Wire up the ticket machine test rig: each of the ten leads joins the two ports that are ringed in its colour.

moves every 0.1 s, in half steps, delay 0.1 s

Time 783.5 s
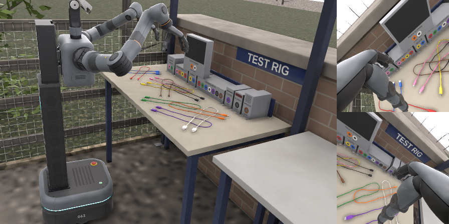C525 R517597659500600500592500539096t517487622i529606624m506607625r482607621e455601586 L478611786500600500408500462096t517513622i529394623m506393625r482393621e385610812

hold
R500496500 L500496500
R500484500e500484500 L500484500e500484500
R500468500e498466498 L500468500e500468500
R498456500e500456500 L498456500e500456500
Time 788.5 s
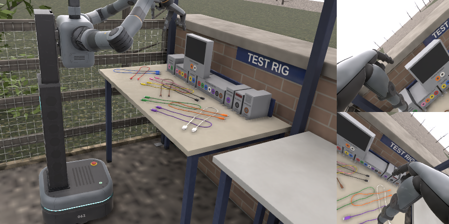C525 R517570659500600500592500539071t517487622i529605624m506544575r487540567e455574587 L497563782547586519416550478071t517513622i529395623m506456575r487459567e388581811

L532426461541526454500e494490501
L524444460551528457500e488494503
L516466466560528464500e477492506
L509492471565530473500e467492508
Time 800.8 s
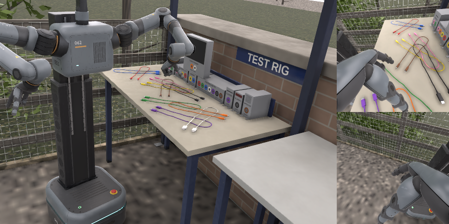C525 R358639528468588466449515585071t517487622i529605624m506544575r487540567e313565556 L522639674538588528578485440071t517513622i529395623m506456575r487459567e498565721

B557500500
B549500500
B540500500
B530500500
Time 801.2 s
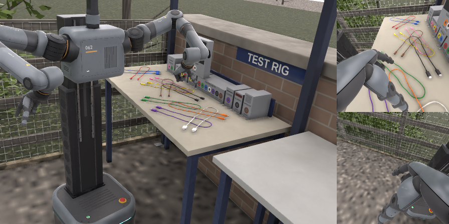C525 R376640508468588466449514585071t517487622i529605624m506544575r487540567e333565534 L540640654538588528579486440071t517513622i529395623m506456575r487459567e518565699

B519500500
B507500502
B501500512
B499500529
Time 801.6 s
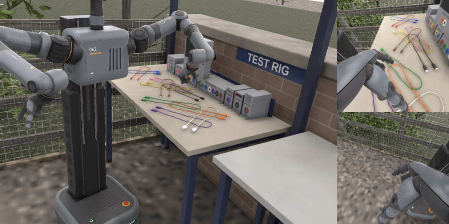C525 R379640504468588466449514585071t517487622i529605624m506544575r487540567e336565530 L543640651537588528579486440071t517513622i529395623m506456575r487459567e521565696

L499500506500498500500 B500500547
R506500499 B500500559
R508500499 B500500563
B500500561
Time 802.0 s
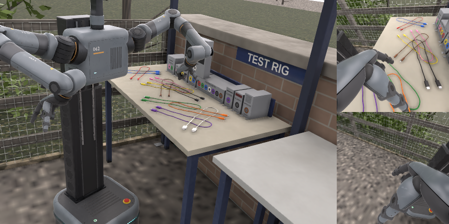C525 R401640500474588461436515575071t517487622i529605624m506544575r487540567e355565518 L537640673532588535588486455071t517513622i529395623m506456575r487459567e508565713

L496498502 B500500552
B500500537
B500500519
R498502498 L502500496
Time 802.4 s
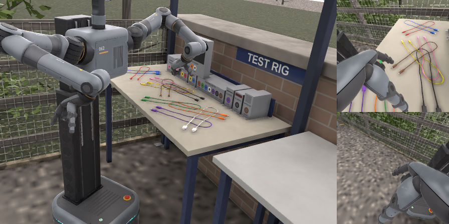C525 R417639500479588458427515567071t517487622i529605624m506544575r487540567e369565512 L530640688528588538593486466071t517513622i529395623m506456575r487459567e497565724

R496502498 L503500494
hold
hold
hold
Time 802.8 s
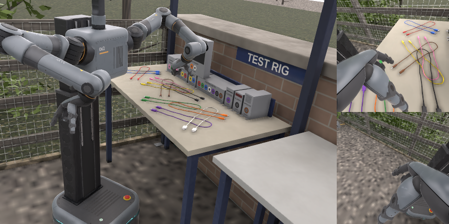C525 R416640500479588458427515567071t517487622i529605624m506544575r487540567e368565513 L531640687528588538593486466071t517513622i529395623m506456575r487459567e498565724

hold
hold
L500500500500502500500i500501501
L502502502500510500500t500494502i499511502
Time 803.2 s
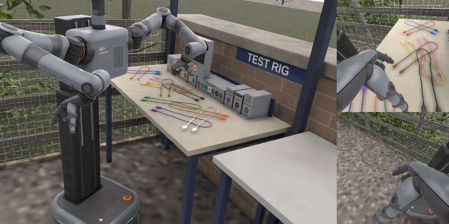C525 R416640500479588458427515567071t517487622i529605624m506544575r487540567e368565513 L531640687528588538593486465071t517513622i529395624m506456575r487459567e498565724

L503504506500520500500t500489502i499517500
L507508511500536500500t500488501
L509514513500548500500t500489499i499510492
L512518515502554500500t500490494i500510486
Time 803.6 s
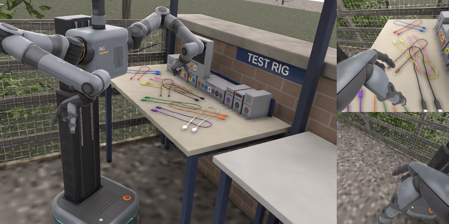C525 R416640500479588458427515567071t517487622i529605624m506544575r487540567e368565513 L533642689536588530581486443048t517499624i527414622m506456575r487459567e495564725

L516520520502556502500t500488487i499510487
L518524522502558502500t500488486i499510492
L517526524500560500500t500490489i499509497
L519528524500560500500t500490495i500503499
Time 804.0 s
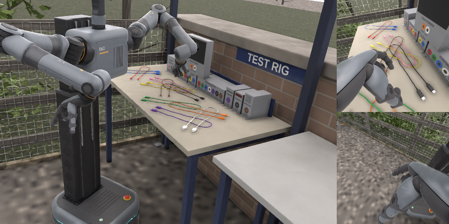C525 R416640500479588458427515567071t517487622i529605624m506544575r487540567e368565512 L536646692544589515554487417028t517486611i526426609m506456575r487459567e491562727

L521528524502558500500t500495499i500501499
L521530524502558498500t500496499i499507498m500500498r500500499e453482509
L523534525500558498500t500501500i500502500m500500499r500501500e453484507
L525536525500558500500t500498500
